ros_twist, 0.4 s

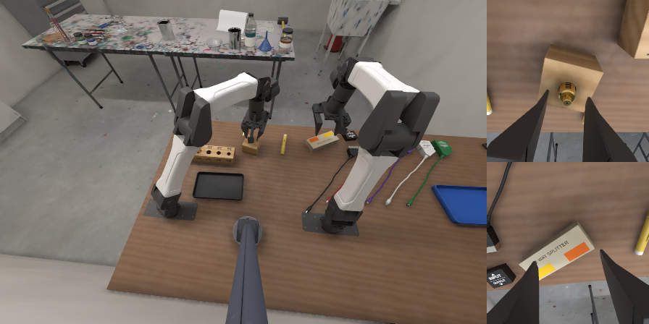R 395 -296 922, 3 -1 -100, -7 100 -1, 75. L 379 11 882, 11 -1 -99, 22 98 1, 45. Camera -91 6 1431, 53 5 -85, 9 -100 0

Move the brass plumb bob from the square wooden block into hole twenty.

right_twist: {linear: {x: 0.000, y: 0.000, z: 0.000}, angular: {x: 0.00, y: 0.00, z: 0.00}}
right_gripper: {position: 0.075}
left_twist: {linear: {x: 0.000, y: 0.000, z: -0.033}, angular: {x: -0.02, y: -0.02, z: 0.00}}
left_gripper: {position: 0.045}
